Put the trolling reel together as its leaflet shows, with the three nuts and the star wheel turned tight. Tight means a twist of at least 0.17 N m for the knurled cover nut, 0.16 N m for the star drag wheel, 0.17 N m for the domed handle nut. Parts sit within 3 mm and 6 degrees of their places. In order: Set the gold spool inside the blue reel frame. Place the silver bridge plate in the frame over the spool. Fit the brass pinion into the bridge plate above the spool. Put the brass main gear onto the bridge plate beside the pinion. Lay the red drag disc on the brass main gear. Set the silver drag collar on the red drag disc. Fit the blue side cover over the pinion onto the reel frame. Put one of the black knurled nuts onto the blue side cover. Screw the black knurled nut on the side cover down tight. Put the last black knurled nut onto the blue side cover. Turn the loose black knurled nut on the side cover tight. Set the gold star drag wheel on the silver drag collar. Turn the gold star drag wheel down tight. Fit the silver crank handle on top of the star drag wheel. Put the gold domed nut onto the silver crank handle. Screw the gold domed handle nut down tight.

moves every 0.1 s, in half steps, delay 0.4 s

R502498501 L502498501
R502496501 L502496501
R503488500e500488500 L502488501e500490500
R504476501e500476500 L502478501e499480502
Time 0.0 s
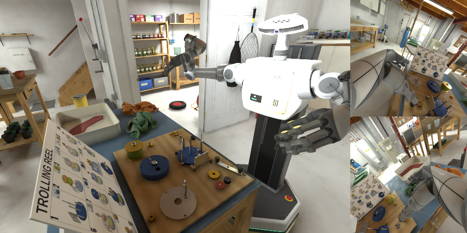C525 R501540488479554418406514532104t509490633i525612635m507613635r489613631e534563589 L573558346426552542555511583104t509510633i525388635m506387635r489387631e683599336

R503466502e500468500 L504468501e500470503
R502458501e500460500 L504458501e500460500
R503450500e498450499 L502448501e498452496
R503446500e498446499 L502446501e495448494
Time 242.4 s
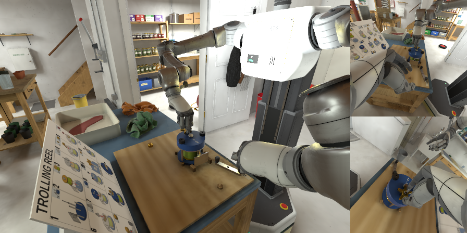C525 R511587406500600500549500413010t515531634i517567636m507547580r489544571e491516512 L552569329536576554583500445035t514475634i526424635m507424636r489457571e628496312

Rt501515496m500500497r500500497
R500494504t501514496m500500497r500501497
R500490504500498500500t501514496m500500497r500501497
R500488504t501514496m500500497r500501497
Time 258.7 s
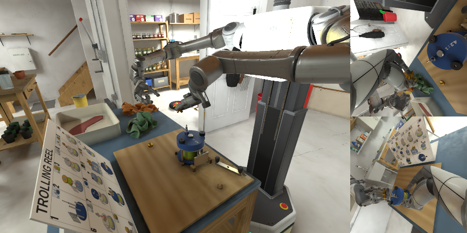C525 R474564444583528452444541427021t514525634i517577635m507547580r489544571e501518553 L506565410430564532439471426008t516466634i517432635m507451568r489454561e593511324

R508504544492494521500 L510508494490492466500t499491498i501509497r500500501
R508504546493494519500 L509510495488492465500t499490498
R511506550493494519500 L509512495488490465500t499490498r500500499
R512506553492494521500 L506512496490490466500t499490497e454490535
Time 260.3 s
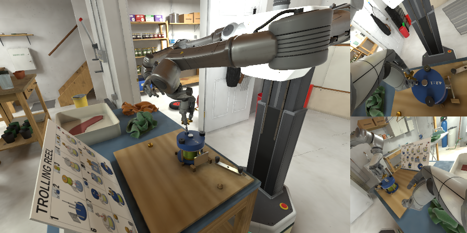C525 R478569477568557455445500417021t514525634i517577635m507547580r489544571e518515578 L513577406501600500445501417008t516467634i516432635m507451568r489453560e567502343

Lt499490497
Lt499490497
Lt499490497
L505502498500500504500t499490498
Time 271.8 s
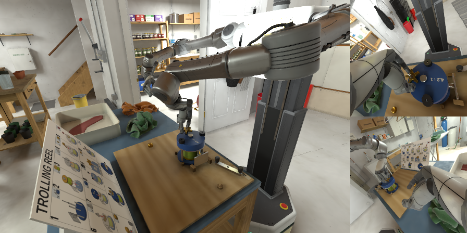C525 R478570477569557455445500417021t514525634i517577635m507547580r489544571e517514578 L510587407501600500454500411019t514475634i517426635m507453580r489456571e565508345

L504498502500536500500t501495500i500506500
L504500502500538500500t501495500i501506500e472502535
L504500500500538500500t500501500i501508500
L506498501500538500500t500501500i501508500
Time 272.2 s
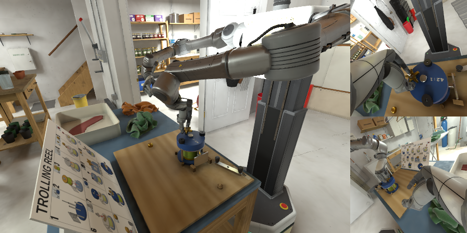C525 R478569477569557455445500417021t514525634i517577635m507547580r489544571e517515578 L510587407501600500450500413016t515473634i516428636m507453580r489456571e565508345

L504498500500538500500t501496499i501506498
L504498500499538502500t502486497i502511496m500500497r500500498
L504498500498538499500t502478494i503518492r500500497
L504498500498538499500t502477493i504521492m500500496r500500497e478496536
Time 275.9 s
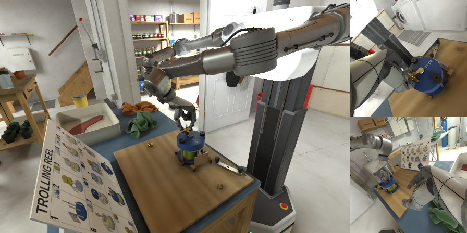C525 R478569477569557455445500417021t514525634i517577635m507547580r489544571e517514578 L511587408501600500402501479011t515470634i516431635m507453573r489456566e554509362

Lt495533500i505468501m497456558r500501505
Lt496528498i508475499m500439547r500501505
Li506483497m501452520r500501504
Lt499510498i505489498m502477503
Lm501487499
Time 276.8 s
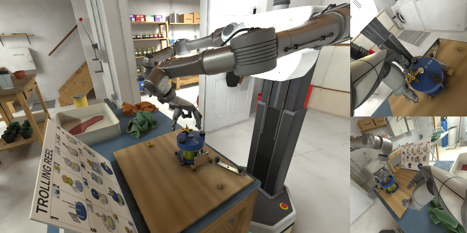C525 R478570477569557455445500417021t514525634i517577635m507547580r489544571e517514578 L511587408501600500402501479097t509506634i524391636m506396636r489457571e554509362

L520476487500494500500t502490500i500510500m500511500e510482480
L530486479500486500500t502490500i500510500m500510500e518488467
L540498468500478500500t502489500i500511500m500510500e534496450
L551510458502472501500t502489500i500511500m500511500e543502439
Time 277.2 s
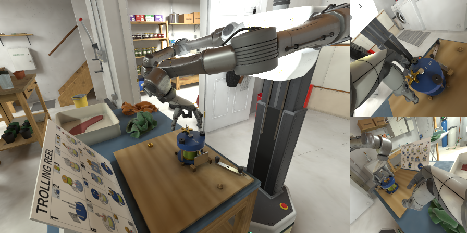C525 R478570477569557455445500417021t514525634i517577635m507547580r489544571e517514578 L512585408501600500402501479096t509506634i526393635m506395635r489457571e554508362

L560518449502468501500t502489500i500511500m501511500
L567520444500466500500t502489500i500511500m501511500
L572520444501466498500t502490500i500511500m500511500
L568520447501466498500t501491500i500510500m500505500e574502436
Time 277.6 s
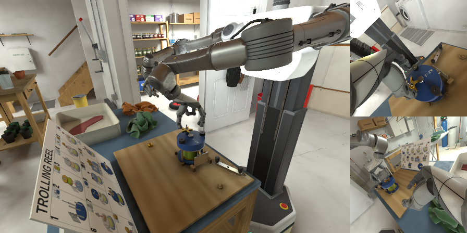C525 R478570477569557455445500417021t514525634i517577635m507547580r489544571e517515578 L517582404500600499405500469069t511493634i526406635m506409635r489457571e559505353

L561520452501464498500t501493501i500504500m500504500e568502447
L554520457500466500500t500498500i500503500e568502453
L544522466500472500500t500498500
L534528472500478500500t500498500i500502500m500502500
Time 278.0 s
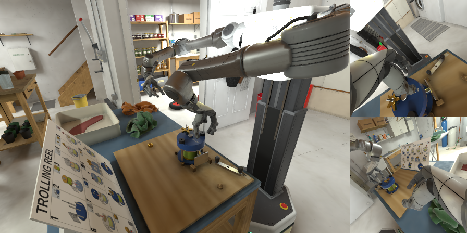C525 R478569477569557455445500417021t514525634i517577635m507547580r489544571e517514578 L531587392500600500416500446042t514480634i526420635m507422635r489457571e574506336

L529544476t500493499i499504500m500504499r500499498
L525556481t500499500i500500501m500499500r500499500
L517548488i500499500m500498500
L508532497r500500501
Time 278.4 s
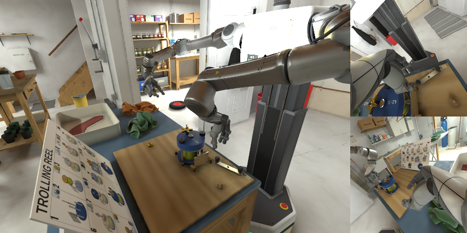C525 R478569477569557455445500417021t514525634i517577635m507547580r489544571e517515578 L542592382500600499431500427032t515474634i526426635m507426635r489457571e589506325

L503518499500500500500
Lr500501500
hold
hold
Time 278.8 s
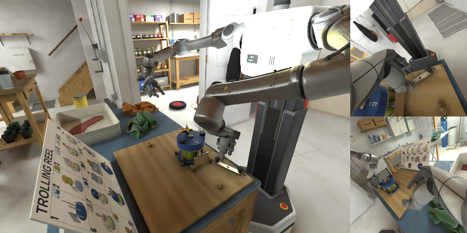C525 R478570477569557455445500417021t514525634i517577635m507547580r489544571e517515578 L547602378501600500435500424028t515471634i525427636m507427635r489456571e594511323

L512512499e500500500
L519526498
L521534499501500503500
L518540500t500499500i500501500m500501500
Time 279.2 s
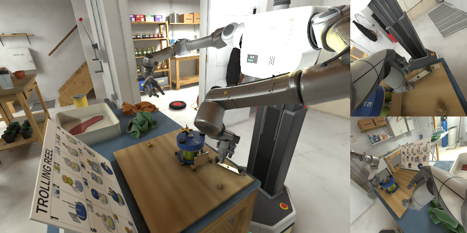C525 R478569477569557455445500417021t514525634i517577635m507547580r489544571e517515578 L547605378501600500435500424030t515472634i525426635m507426635r489457571e593513324

L512536497t501496500i500505500m500505500
L507528499t501492500i500508500m500508500
L502516501t502490500i500510500m500510500
Lt500499500i500501500m500501500
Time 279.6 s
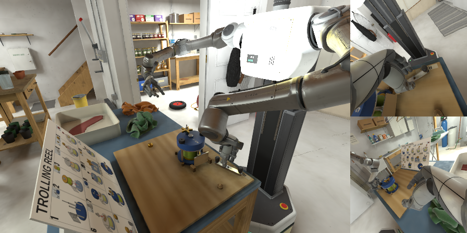C525 R478570477569557455445500417021t514525634i517577635m507547580r489544571e517515578 L550611378500600500435500424030t515472634i525426635m507426635r489457571e595515323

Lt500493498i499504499m500503499r500500498
Lt501487496i499506498m499505497r500500497
Lt501484495i499508497m499508497r500500497
Lt501487496i499508497r500500497
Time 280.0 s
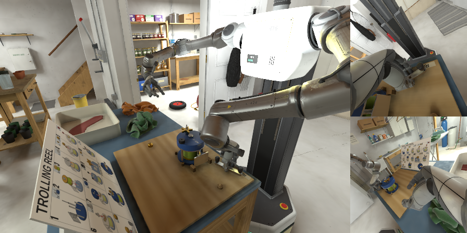C525 R478569477569557455445500417021t514525634i517577635m507547580r489544571e517515578 L551616378500600500435500424015t516465634i526433636m507434636r489457571e595519324

Lt501487496i498510497m500508497r500500497
L503500499t500487496r500500497
L503498499t500487496i499509498r500500497
L503488499t500486495r500499497
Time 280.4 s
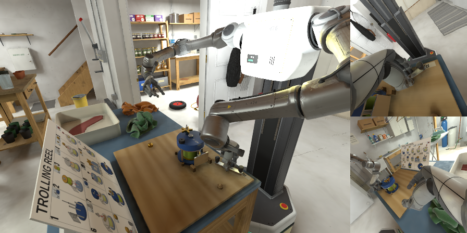C525 R478570477569557455445500417021t514525634i517577635m507547580r489544571e517515578 L551616378500600500435500424013t516463633i526433635m507434635r489457568e595519324

L503476499t500486495r500499497
L503462499t500486495
L503448499t500486495r500499498e499466493
L500436500t500486495
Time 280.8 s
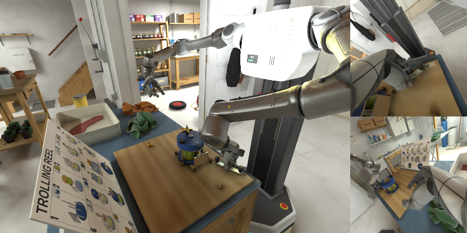C525 R478570477569557455445500417021t514525634i517577635m507547580r489544571e517515578 L551616378500600500435500424013t516463634i526434635m507435635r489457564e595519324

L501430503t500486495i498507497r500499499
L499426502t500486495r500498499
L494426504t500486495
L480436515501506498500t500486496e473464509
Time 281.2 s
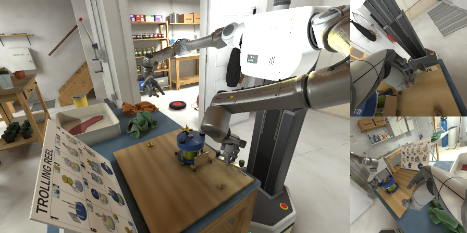C525 R478569477569557455445500417021t514525634i517577635m507547580r489544571e517515578 L551606378499600500435499424013t516463633i526435635m507435635r489455561e596514322

L462446528501512498500t500486496
L451458536498514499500t500486496
L448464539500514500500t500486495
L445468540500516500500t500486495
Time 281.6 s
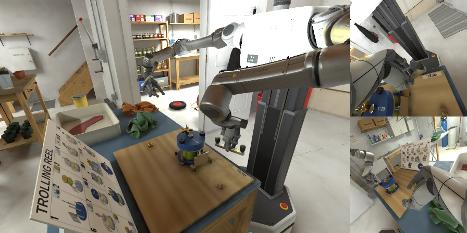C525 R478569477569557455445500417021t514525634i517577635m507547580r489544571e517515578 L550591379499600500435499424013t516463633i525434635m507435635r489453560e598505320

L444472542500516500500t500486495
L444474542500516500500t500486496e433494552
L442472541500516500500t500486496
L444472542500514500500t500486496
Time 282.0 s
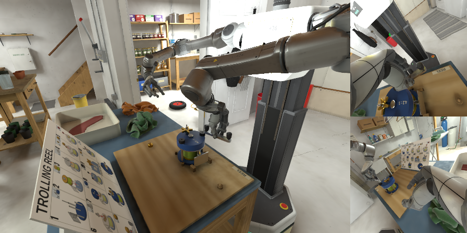C525 R478570477569557455445500417021t514525634i517577635m507547580r489544571e517515578 L538582387500600500427500432013t516463633i525434635m507435635r489453560e586501326

L448476539499514502500t500486495i499507498
L455482534499514502500t499486495
L461488530500512500500t499486495
L469496523500510500500t499486496e464504547
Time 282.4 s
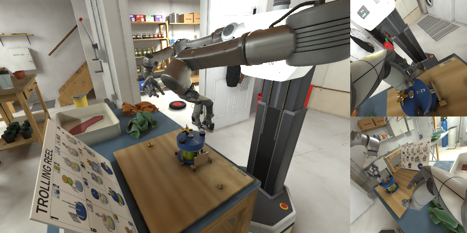C525 R478570477569557455445500417021t514525634i517577635m507547580r489544571e517515578 L525576397501600500419501441013t516463634i525434635m507435635r489453560e572500337

L476506517501508503500t499486496e474506536
L488514512t499486496e484510523
L496518505t499486495
L500512500t499486495
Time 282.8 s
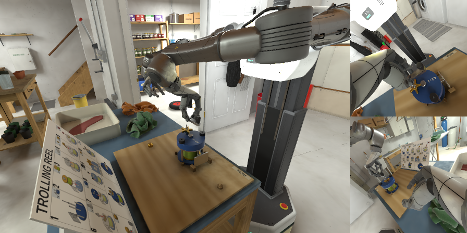C525 R478569477569557455445500417021t514525634i517577635m507547580r489544571e517515578 L515573404501600500414501450013t516463633i525434635m507435635r489453560e561500349

Lt499486495
Lt499486495
Lt499486495
Lt499486496
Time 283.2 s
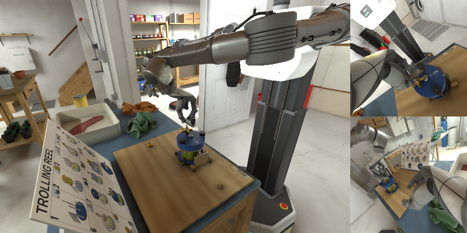C525 R478569477569557455445500417021t514525634i517577635m507547580r489544571e517514578 L512576406501600500412500452013t516463634i525434635m507435635r489453560e558502354

Lt499486496
Lt498486496
Lt498486495
Lt498486495
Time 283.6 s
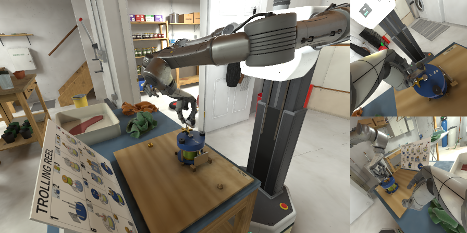C525 R478570477569557455445500417021t514525634i517577635m507547580r489544571e517515578 L512577406500600500412500452013t516463633i525434635m507435635r489453560e558502354

L504498497t498486495
Lt498486495
Lt498486495
Lt498486495
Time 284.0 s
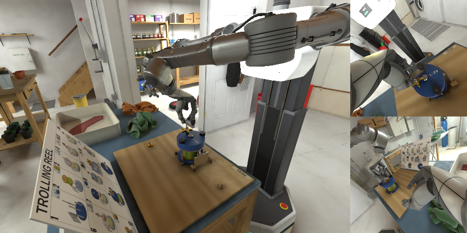C525 R478570477569557455445500417021t514525634i517577635m507547580r489544571e517515578 L512577406500600500412500452013t516463634i525434635m507435635r489453560e558502354

Lt498486495
L504502500t498486496
L504508500t498486496
L504514500501498503500t498486496
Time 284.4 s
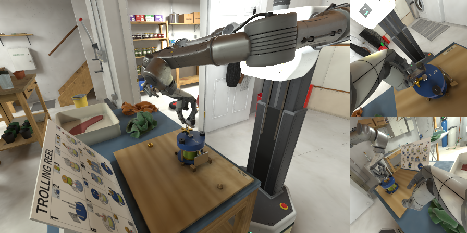C525 R478570477569557455445500417021t514525634i517577635m507547580r489544571e517515578 L512577406500600500412500452013t516463633i525434635m507435635r489453560e558502354

L504516500t498486495
L505514498t498486495
L503514499t498486495
L503510499t498486495
L504504500t497486495
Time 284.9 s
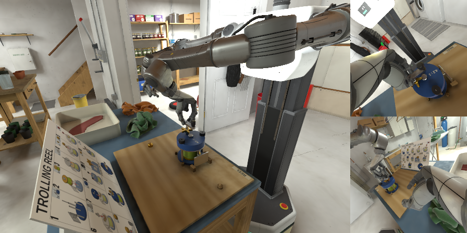C525 R478570477569557455445500417021t514525634i517577635m507547580r489544571e517515578 L512579406500600500413500451013t516463634i525434635m507435635r489453560e558504353

Lt497486495
Lt497486495
L503498499t497486495
Lt497486495
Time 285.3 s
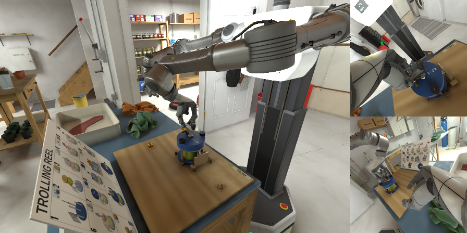C525 R478570477569557455445500417021t514525634i517577635m507547580r489544571e517515578 L512582406499600500413500451013t516463634i525434635m507435635r489453560e558506354

Lt497486496
L503500499t497486496
L503504499t497486496
L503506499t498491497i500504499m499504498
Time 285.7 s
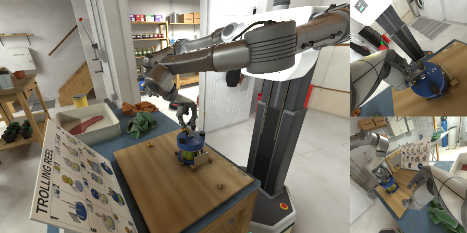C525 R478570477569557455445500417021t514525634i517577635m507547580r489544571e517515578 L512582406499600500413499451013t516463633i525434635m507435635r489453560e559506354

L503504499t500499500i500501500m500501500
L503502499498500499500t500501500i500499500m500499500
hold
L503498499500500500500t500500499i500499500m500499500
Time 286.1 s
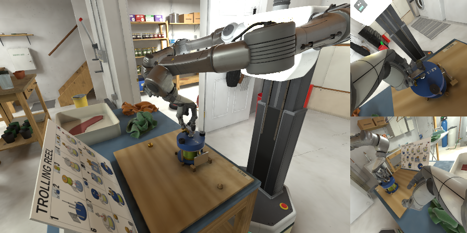C525 R478570477569557455445500417021t514525634i517577635m507547580r489544571e517515578 L512583406499600501413500451013t516464634i525434635m507435635r489453560e558506354

Lt500501500i500499500m500499500
Lt500503500i500497500m500497500
hold
L504490500m500497500r500501503
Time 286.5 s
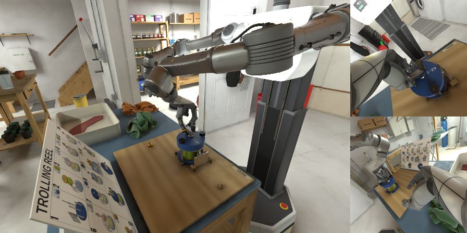C525 R478570477569557455445500417021t514525634i517577635m507547580r489544571e517515578 L512584406500600500413500451016t516465634i525433635m507433635r489453560e558507354

L504476500t500501500i500499500r500501505
L503454499t500501500i500499500r500501506e495472502
L503432499r500501506e496458500
L497424501t500501500r500501505e494460504
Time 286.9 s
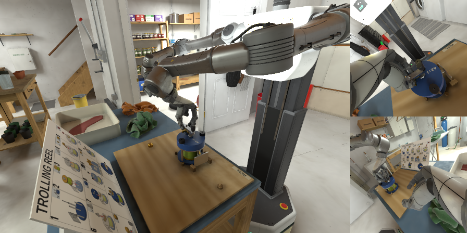C525 R478570477569557455445500417021t514525634i517577635m507547580r489544571e517515578 L512584406500600500413500451021t516468634i526430635m507431635r489453560e558507354

L490432502r500502504e491466509
L484454506501492498500t499504500i500496500m500496500
L482480505501480498500t499506500i500494500m500494500r500501502
L480502504500470500500
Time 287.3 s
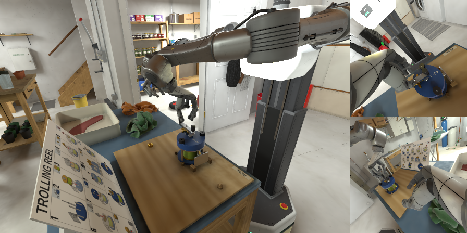C525 R478569477569557455445500417021t514525634i517577635m507547580r489544571e517514578 L512572406500600500413500451023t515469634i526429635m507429635r489455568e558501353

L478510505500466500500
L474516507500466500500
L469522509499466502500e495514511
L467522508499464502500e491514513
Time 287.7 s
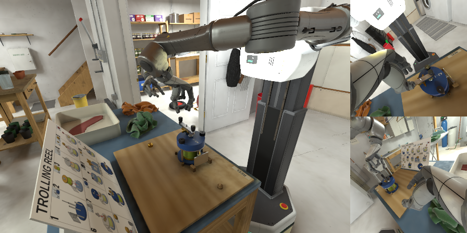C525 R478570477569557455445500417021t514525634i517577635m507547580r489544571e517515578 L508565407500600500418500442032t515473634i526425635m507425635r489457571e557496354

L467524508501464503500e492518512
L467526508501466503500e495522511
L465522507501466503500e494520513
L465522507499464502500e493516514
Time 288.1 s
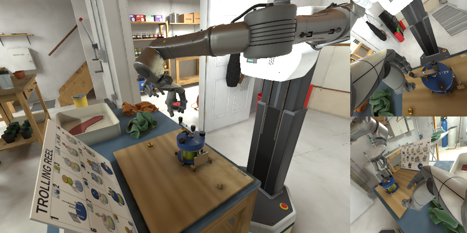C525 R478569477569557455445500417021t514525634i517577635m507547580r489544571e517515578 L501569409501600499436500423035t514475634i526423635m507423635r489457571e557498355

L467524508499464502500e493512514
L466524510501464503500
L467524508501464503500
L467524508499466502500
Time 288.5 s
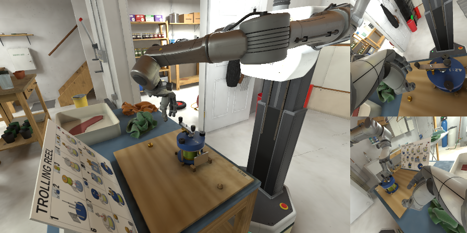C525 R478569477569557455445500417021t514525634i517577635m507547580r489544571e517515578 L492574411501600500459500409035t514475634i526423635m507423635r489457571e556502357

L465524507500466500500
L466522510501464503500
L467522508501464503500
L471522508499466502500e495506515
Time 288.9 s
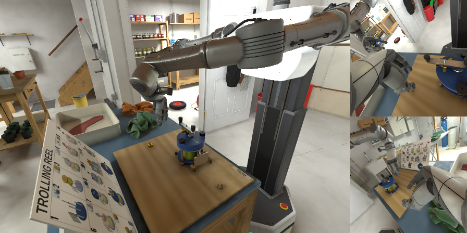C525 R478570477569557455445500417021t514525634i517577635m507547580r489544571e517514578 L484580413501600500485500401035t514475634i526423635m507423635r489457571e555504359

L475520506499466502500e494504513
L479516506501466503500e494500508
L485514504501466503500
L488516503499470502500
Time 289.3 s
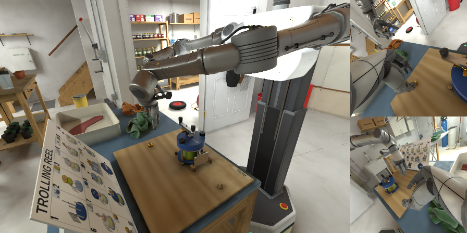C525 R478570477569557455445500417021t514525634i517577635m507547580r489544571e517514578 L476586416501600500512500401035t514475634i526423635m507423635r489457571e554508362

L485524504499478502500
L481538506499488502500
L479556506
L487558505
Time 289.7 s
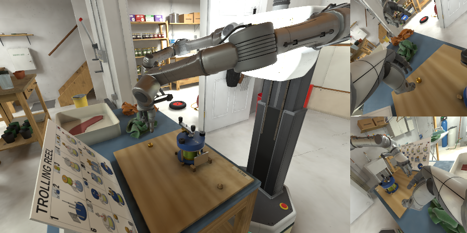C525 R478569477569557455445500417021t514525634i517577635m507547580r489544571e517514578 L471590417501600500537500407035t514475634i526423635m507423635r489457571e553506363

L495544502
L503526499
L504508500
hold
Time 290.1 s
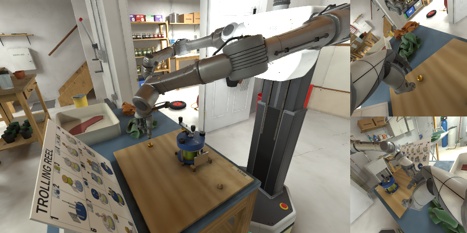C525 R478570477569557455445500417021t514525634i517577635m507547580r489544571e517514578 L466600418501600500544499410035t514475634i526423635m507423635r489457571e551513369

hold
hold
hold
hold
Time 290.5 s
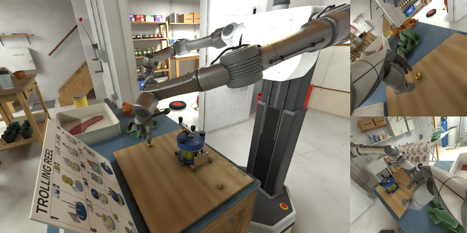C525 R478569477569557455445500417021t514525634i517577635m507547580r489544571e517514578 L466605418501600500544499410035t514475634i526423635m507423635r489457571e551519373

hold
L504496500
hold
L504498500500498500500
hold
L504498500
L508508506e495506515
L511520514502500501500
L512530517501500503500
